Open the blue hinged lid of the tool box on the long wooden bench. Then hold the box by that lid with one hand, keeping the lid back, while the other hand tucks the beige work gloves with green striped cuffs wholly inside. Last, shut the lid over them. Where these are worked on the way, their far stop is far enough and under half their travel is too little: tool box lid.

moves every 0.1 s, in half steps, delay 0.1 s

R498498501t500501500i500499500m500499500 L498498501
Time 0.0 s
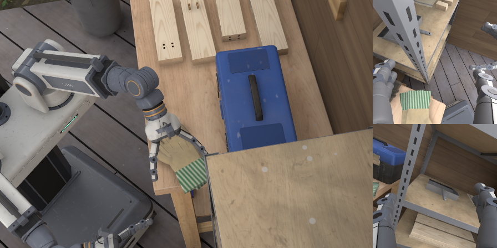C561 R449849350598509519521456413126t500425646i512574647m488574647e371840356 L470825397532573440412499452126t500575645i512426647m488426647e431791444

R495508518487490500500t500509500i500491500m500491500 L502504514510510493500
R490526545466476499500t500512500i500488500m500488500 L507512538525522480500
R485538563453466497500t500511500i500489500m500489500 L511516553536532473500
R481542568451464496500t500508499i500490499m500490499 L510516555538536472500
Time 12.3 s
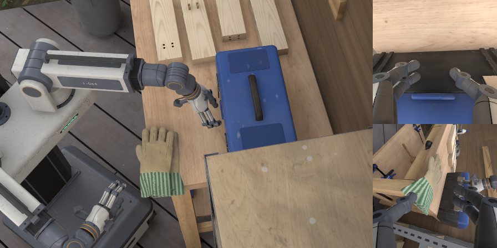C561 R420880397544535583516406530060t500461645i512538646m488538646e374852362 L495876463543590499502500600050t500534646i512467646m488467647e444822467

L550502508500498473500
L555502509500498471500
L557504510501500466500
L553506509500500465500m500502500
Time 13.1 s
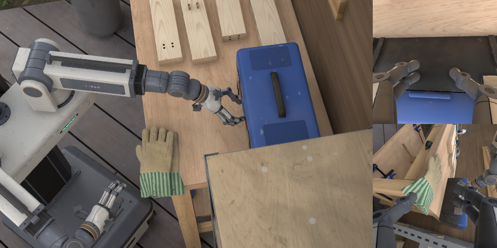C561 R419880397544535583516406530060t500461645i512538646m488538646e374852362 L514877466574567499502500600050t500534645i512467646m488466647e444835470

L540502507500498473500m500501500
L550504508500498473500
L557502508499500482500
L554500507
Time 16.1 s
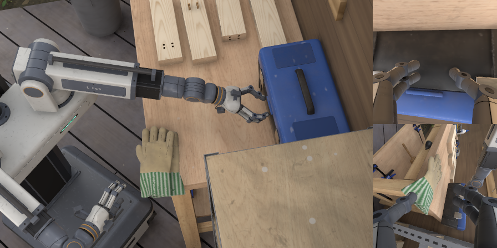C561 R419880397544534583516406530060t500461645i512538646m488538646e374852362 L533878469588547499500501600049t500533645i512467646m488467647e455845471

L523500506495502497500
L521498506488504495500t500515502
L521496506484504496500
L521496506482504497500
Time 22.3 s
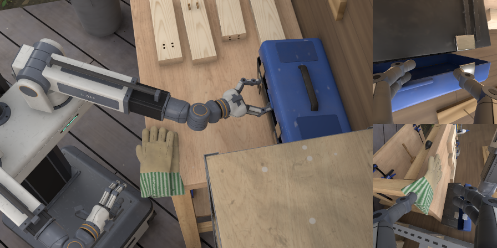C561 R420880397544535583516406530060t500461645i512538646m488538646e374852362 L534862473583527548457478587071t500542645i512459647m488449646e459842450

R498498501 L503480503527508513500t500505500i500495500m500494499
L501480504527508515500t500505500i500495500
L501480504527508515500t500505500i500495500
L501482504527508513500t500505500i500495500
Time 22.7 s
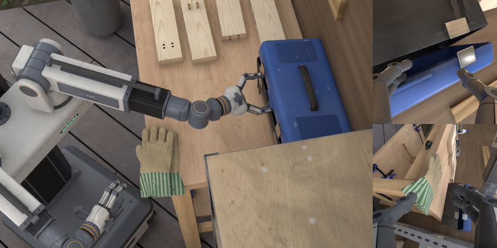C561 R420880397544535583516406530060t500461645i512538646m488538646e374852362 L535859473583526549466455583083t500548645i512454647m488442646e460840450

L501482504527508513500t500504500i500495500
L501482504527508513500t500504500i500496500
L501482504527508513500t500502500m500503501
L503484503527512513500m500506502
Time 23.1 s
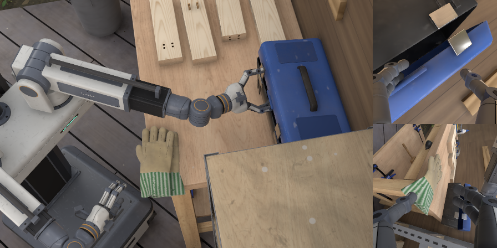C561 R420880397544535583516406530060t500461645i512538646m488538646e374852362 L535856474584525549476436573092t500553645i512448647m488438645e460838451

L506486500524516512500m500504502
L510488497524520510500t500496500i500502500m500507502
L511488495524520510500t500491500i500506500m500511502
L509490495524520510500t500486500i500511500m500516502
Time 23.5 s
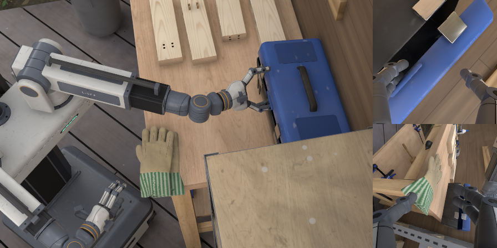C561 R420880397544535583516406530060t500461645i512538646m488538646e374852362 L537854473587523543491421561090t500551645i512449647m488439646e460837453

L510490497524520510500t500484499i500512500m500518501
L512490497524520510500t500493500i500506500m500511501
L511488495524518510500t500512500i500492500m500502500
L509488495524518512500m500500499
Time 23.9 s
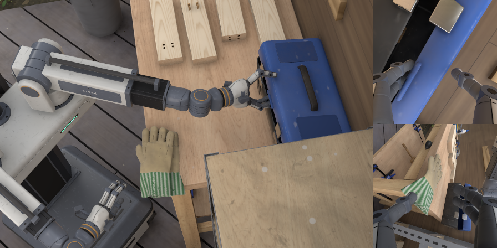C561 R420880397544535583516406530060t500461645i512538646m488538646e374852362 L540853472591523535504412548065t500537645i512459647m488450647e460836456

L509490495524520512500t500506500i500497500m500505499
L510492493526520509500t500502500i500499500m500506500
L512494490529516508500t500497500i500501500m500502501
L514494490532516509500t500497500i500501500m500503501
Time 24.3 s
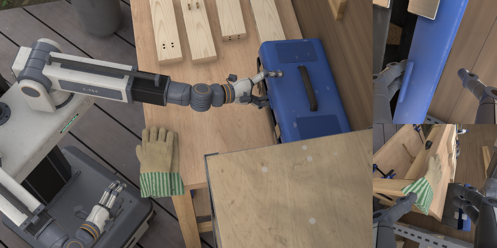C561 R420880397544535583516406530060t500461645i512538646m488538646e374852362 L542851471593524526516406529081t500548646i512452647m488449646e461835459

L513494488532516509500t500491500i500506500m500508501
L508494493520510504500t500484499i500513500m500514500
L501496498509504502500t500478497i500518499m500519499
Lt500507500i500499500m500501500
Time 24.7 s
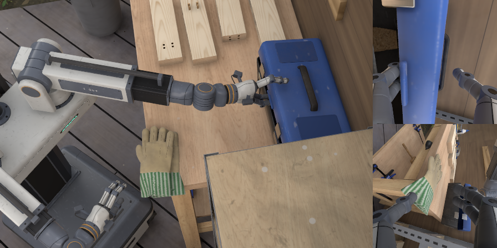C561 R420880397544535583516406530060t500461645i512538646m488538646e374852362 L545851468595524522523403506062t500536645i512458647m488457647e463834459

Lm500495500
Li500491500m500492500
Li500495499m500495500
hold
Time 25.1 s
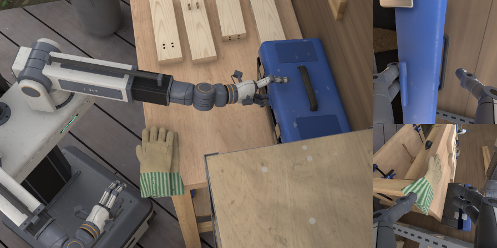C561 R420880397544535583516406530060t500461645i512538646m488538646e374852362 L545851468595524522524403505075t500545646i512453647m488453646e463834459

hold
L496500501t500496500i500499500m500499500
L494504500t500495500i500501501
L494506500
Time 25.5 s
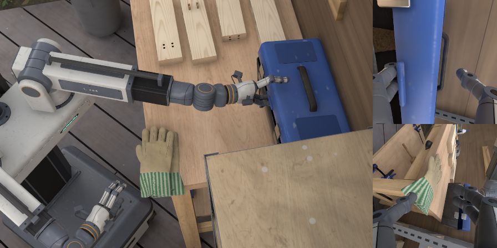C561 R420880397544535583516406530060t500461645i512538646m488538646e374852362 L545851468595524522523403505077t500544646i512450646m488449646e463835459

L494506500t500496500i500501500
L494506500t500496500i500501500
L493506498t500496500i500501500
Lt500496500i500501500
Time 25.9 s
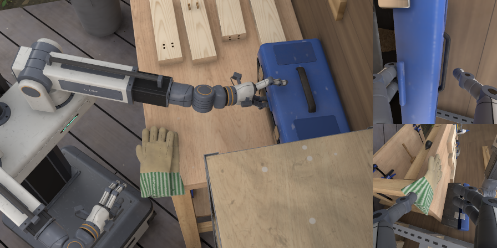C561 R420880397544535583516406530060t500461645i512538646m488538646e374852362 L545854468595524522523403505073t500539646i512450646m488449646e462836459

Lt500496500
Lt500496500
Lt500495500i500501500
Lt500495500
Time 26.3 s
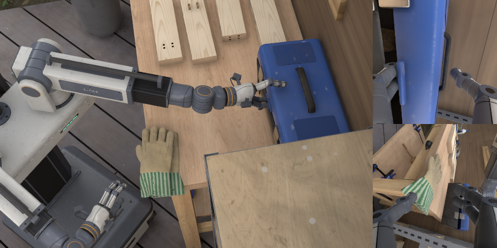C561 R420880397544535583516406530060t500461645i512538646m488538646e374852362 L544854468595524522523403505068t500535646i512449646m488449646e462837459

Lt500495500
Lt500495500
Lt500495500i500501500
Lt500495500
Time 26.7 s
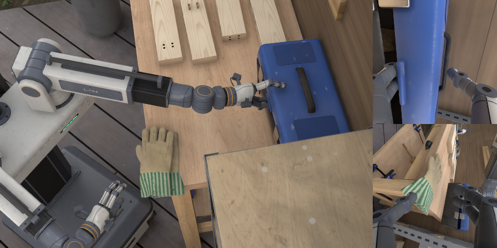C561 R420880397544535583516406530060t500461645i512538646m488538646e374852362 L544854468595524522523403505062t500529646i512449646m488449646e462837459

Lt500495500
Lt500495500
Lt500495500
Lt500495500
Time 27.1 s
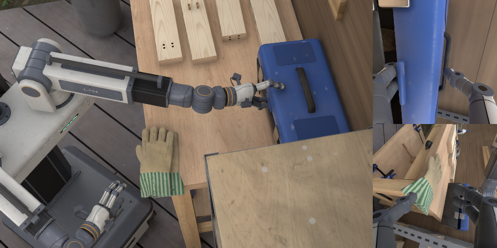C561 R420880397544535583516406530060t500461645i512538646m488538646e374852362 L544854468595524522523403505057t500523646i512449646m488449646e462837459

Lt500495500
Lt500495500
Lt500495500
Lt500495500
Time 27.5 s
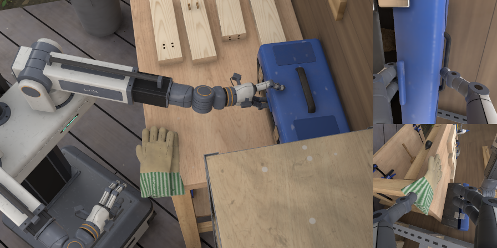C561 R420880397544535583516406530060t500461645i512538646m488538646e374852362 L544854468595524522523403505051t500517646i512449646m488449646e462837459

Lt500495500
Lt500497498i500504500m500504500
Lt500489494i500512500m500512500
R498498501 L494496500t500482491i500519500m500519500
R500504508501500498500 L485494498499500502500t500480490i500519500m500519500
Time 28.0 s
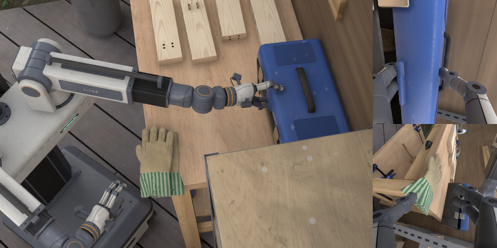C561 R420880397544535583516406530060t500461645i512538646m488538646e374852362 L544854468595524522523403505045t500513645i512451646m488451646e462837459

R502512520503502497500 L476490497497500505500m500516500
R503518524503502497500 L468488497498500507500i500515500m500514500
R505518526503502497500 L463488496498500507500
R505518524504502499500 L454482493499500511500
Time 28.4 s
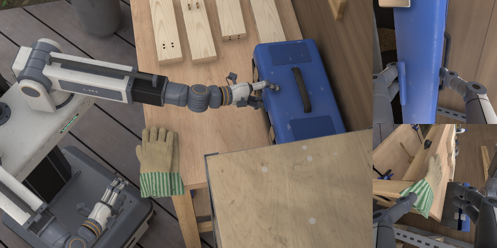C561 R421884401545532583515405528060t500461645i512538646m488538646e374855364 L540853468594526522525403506043t500513645i512453646m488454646e459835459

R505516524506502498500 L445474491498500515500
R505516524505504496500 L441470490497500518500
R505516524503504497500 L441468490497500520500
R503518524504502499500 L443468492498500521500
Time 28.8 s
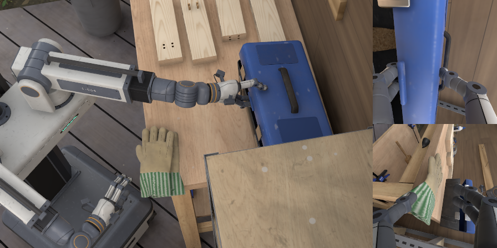C561 R423887405547528584514404525060t500461645i512538646m488538646e375860368 L531849466592533521533406507043t500513645i512454646m488454646e450828459

R505518524504502499500 L445466491496500522500
R505518524503502497500 L447464491497500524500
R505516524503502497500 L448462492497500526500
R503516524503504497500 L448460492495500526500
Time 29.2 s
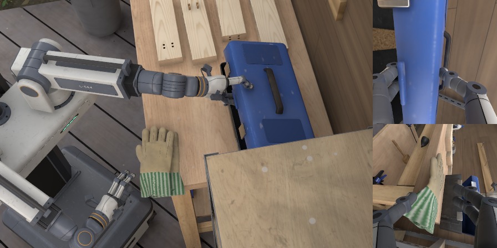C561 R424892411549525584512403522060t500461645i512538646m488538646e375865372 L518842464585549521548413509043t500513645i512453646m488454646e443817458

R505518524504504499500 L452462493495500526500
R505518526504502499500 L467474495497500518500
R505516524503502497500 L487486498
R502510514
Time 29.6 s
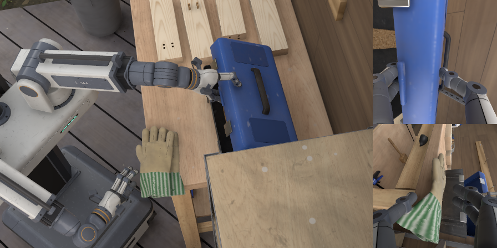C561 R426896416551522583512402518060t500461645i512538646m488538646e376870376 L510837463577561519560420511042t500513645i512454646m488454646e440806458

R499502504 L498496501501500502500
hold
hold
L507488502498500507500t500482491i500512499m500512500
L518478503497500511500t500485493i500510500m500509500
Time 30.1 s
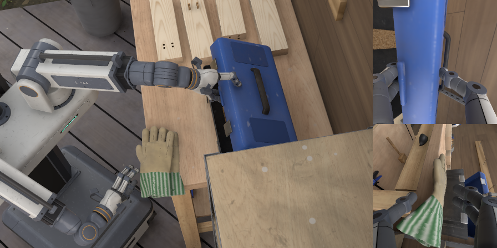C561 R426897418551521583511402518060t500461645i512538646m488538646e376872377 L510837463577561520560421511042t500513645i512454646m488454646e440806458

L531468505498500515500t500487494i500507500m500507500
L537466506498500515500t500489496i500505501m500506501
L543468506498500513500t500490496m500505501
L545470505499500511500t500491496i500504500m500504501
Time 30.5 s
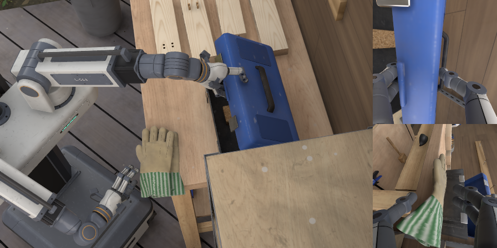C561 R426897418552521583511402518060t500461645i512538646m488538646e376872377 L516831464571568519567427512042t500513645i512454646m488454646e450798458

L546474507499500511500t500492497
L548478507498500509500t500493497i500504500
L548480507498500509500t500492497i500506500m500507500
L548482507498500507500t500492498i500506500
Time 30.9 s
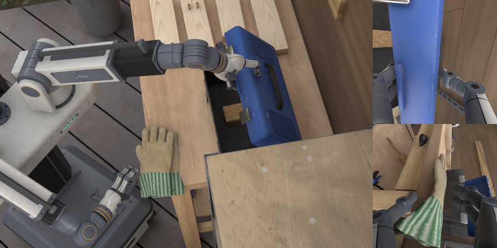C561 R426897418552521583511402518060t500461645i512538646m488538646e376872377 L526826466565574518573433513039t500511644i512455646m488454646e464790459

L550486506500500506500i500506500m500506500
L550490506500500506500t500493498i500505500m500505500
L548494507499500504500t500493498i500505500m500505500
L540496507499500504500t500493498i500505500m500505500
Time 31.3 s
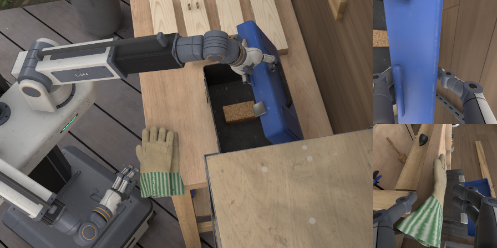C561 R426897418552521583511402518060t500461645i512538646m488538646e376872377 L537823467561577517577437513031t500507644i512459646m488459646e477785460

L522498504i500505500m500505500
Lt500494499i500504500m500505500
Li500504500
Lt500493498
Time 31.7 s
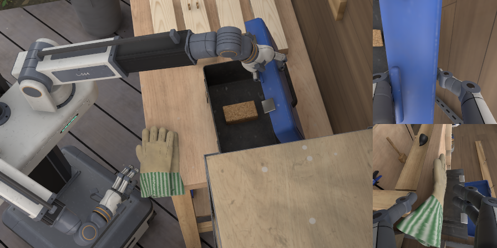C561 R426897418552521583511402518060t500461645i512538646m488538646e376872377 L543823468559579517578439513024t500504644i512463646m488462646e483783460

R501498502 L500500500t500492498i500504500m500503500
R505500511500502500500 L511500501t500492497m500504500
R513500521500506500500 L524500503499500502500
R517502530500506500500 L535504506499500504500
R520504534500506500500 L543506506499500504500t500491497i500503500m500504500
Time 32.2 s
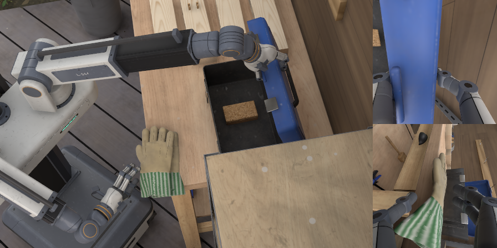C561 R427897419553521582511402518060t500461645i512538646m488538646e376872380 L544823468559579517578438513020t500503645i512466646m488465646e486783461

R520504534500508500500 L546508507499500504500
R520502534500508500500 L546510507
R519500530500506500500t500504500 L542512507501500502500i500503499m500504499
R518500526501506498500t500505500 L537512506501500502500i500504499m500504499
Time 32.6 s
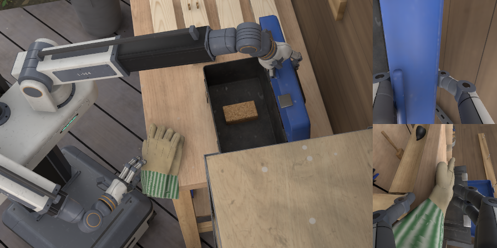C561 R432899426557521580513402517063t500457645i512538646m488538646e377872386 L554824469557581516580441513015t500500645i512468646m488467646e497782462

R514500519 L530512504
R508500514500504500500t500502500i500499500m500499500 L521510502i500502500
Rt500503500i500497500m500496500 L509504502500500500500t500496498m500502500
R499498502t500499500i500501500m500500501
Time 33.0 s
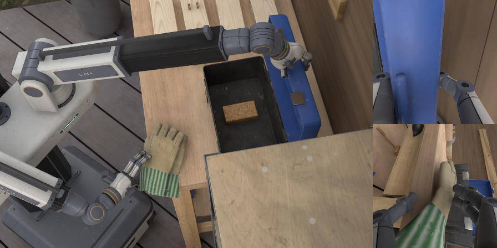C561 R435899431559521578513402516060t500461645i512538646m488538646e379873391 L562826471555582516581442513010t500498644i512471645m488470645e505784463

Rt500499500i500501500m500501500 L496498499
hold
R498498499501502498500
R496498493507510494500
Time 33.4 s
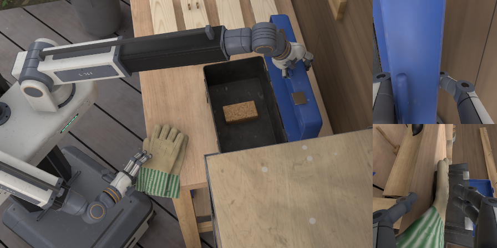C561 R436899432560521577513402516059t500461645i512538646m488538647e378873391 L563827471555582516581443513010t500498644i512471645m488470645e505784463

R495498491506512492500
hold
R499498498501502498500
Lm500502500
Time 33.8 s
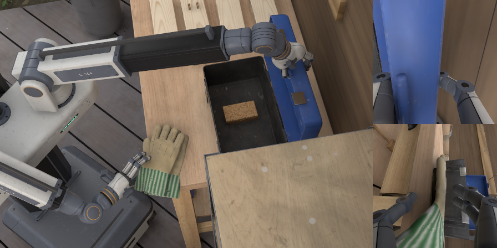C561 R435899430565516574510401513060t500461645i512538646m488538646e376875392 L563827471555582516581443513010t500498644i512471645m488470645e505784463

hold
R498498499 Lt500497499
R500498492501500502500
R500498485499502502500t500504500i500496500m500496500
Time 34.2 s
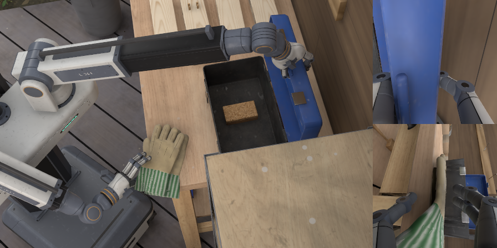C561 R436899430566515574510401512060t500461645i512538646m488538646e376875392 L563827471555582516581443513010t500498644i512471645m488471645e505784463

R501496483499502502500t500506500
R500496487t500514498i500490499m500490499 Lt500496498
R500498492t500521495i500484497m500484497
Rt500497500i500501500m500501500
